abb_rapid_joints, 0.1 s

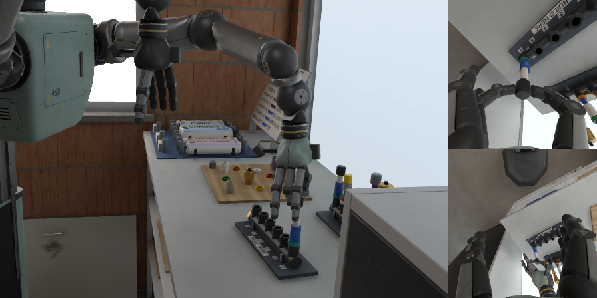R joints 141 25 -103 126 -68 43 104, 361 -68 360, 0 0 -100, 0 100 0, 126, tips 0 -75 145, 23 74 147, 0 74 147, -23 74 147. L joints 102 -1 -114 55 -69 20 43, 675 -9 166, 13 -8 -99, 29 96 -4, 18, tips 0 20 129, 23 -78 145, 0 -16 130, -23 -78 145. Torso joints 799. Base. Camera 711 -1074 573, -18 95 -27, 98 20 4
T_ROB_R: MoveAbsJ [141.5,25.1,-102.7,126.5,-68.5,42.8,104.5], vmax, fine, tool0;
T_ROB_R: g_MoveTo 126.1;
T_ROB_R: Set_thumb [0.0,-75.3,145.1];
T_ROB_R: Set_index [23.0,73.6,146.7];
T_ROB_R: Set_middle [0.0,73.6,146.7];
T_ROB_R: Set_ring [-23.0,73.6,146.7];
T_ROB_L: MoveAbsJ [102.1,-1.2,-113.8,54.8,-68.6,19.7,42.7], vmax, fine, tool0;
T_ROB_L: g_MoveTo 18.0;
T_ROB_L: Set_thumb [0.0,19.6,128.7];
T_ROB_L: Set_index [23.0,-78.3,144.8];
T_ROB_L: Set_middle [0.0,-16.1,130.2];
T_ROB_L: Set_ring [-23.0,-78.4,144.8];
Set_torso [799.4];
Set_base [0.0,0.0,0.0];

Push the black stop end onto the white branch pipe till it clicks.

T_ROB_R: MoveAbsJ [141.5,25.1,-102.6,126.5,-68.4,42.8,104.5], vmax, fine, tool0;
T_ROB_L: MoveAbsJ [101.3,-1.1,-113.9,55.1,-68.0,18.8,43.0], vmax, fine, tool0;
T_ROB_L: g_MoveTo 3.2;
T_ROB_L: Set_thumb [0.0,-1.0,115.5];
T_ROB_L: Set_index [23.0,-78.2,144.9];
T_ROB_L: Set_middle [0.0,15.2,106.0];
T_ROB_L: Set_ring [-23.0,-78.5,144.5];
Set_base [0.0,-0.1,0.0];
